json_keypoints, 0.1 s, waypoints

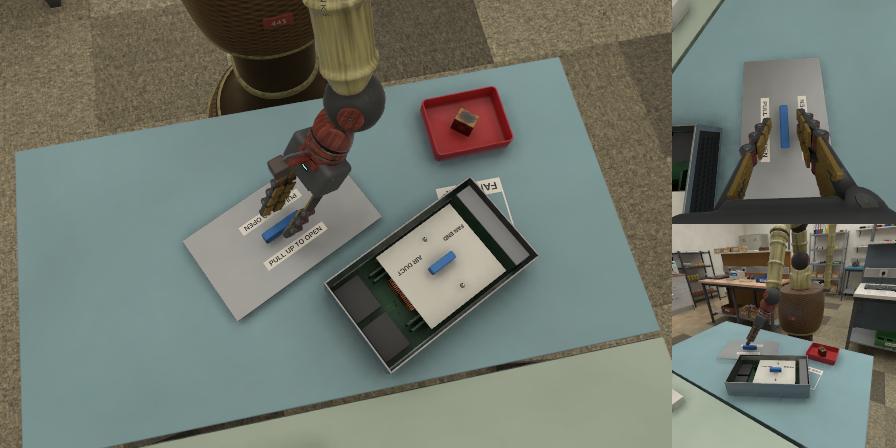R 596 -90 72, 18 -48 -86, -94 -34 -1, 41. Camera 873 -80 914, -27 8 -96, 28 96 1
{"arm": {"points": [574.6, -32.7, 174.7, 625.2, -79.7, 72.0, 567.7, -100.8, 71.5]}}

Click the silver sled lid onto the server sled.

{"arm": {"points": [575.0, -33.8, 149.4, 619.6, -81.7, 45.8, 573.4, -98.9, 45.7]}}
